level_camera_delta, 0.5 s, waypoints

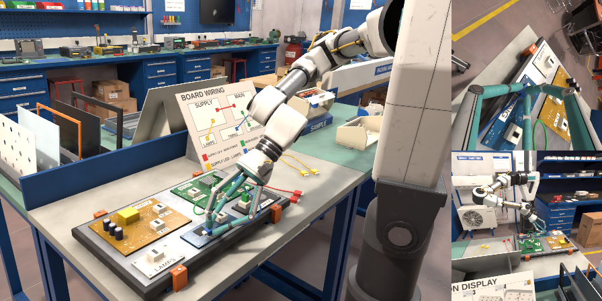R -23 451 671, -59 72 -36, -76 -35 55, 8, tips 0 -15 198, 2 1 194, -12 8 198. Base. Camera 1377, 1 37 93, 100 -2 0

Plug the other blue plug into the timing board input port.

R500483501496504497505t500522492i488493494m526477485 B500500500
